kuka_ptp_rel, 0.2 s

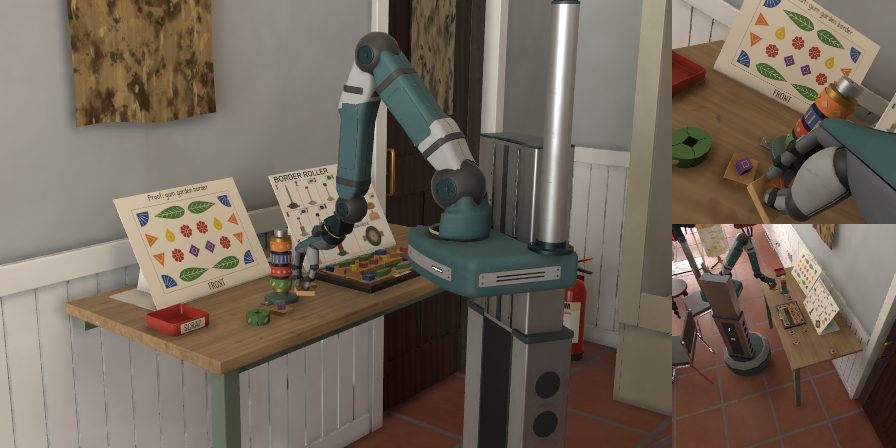R joints 55 32 143 -34 19, 310 -316 78, 19 7 -98, 34 -94 0, 10, tips 15 33 124, 24 55 125, 7 60 125. Torso joints 736. Base. Camera 858 1552 674, -31 -92 -23, -95 32 0

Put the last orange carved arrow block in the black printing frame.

PTP_REL {A1 7.58, A2 -0.14, A3 0.56, A4 -0.68, A5 0.34}
GRIP(0.0)
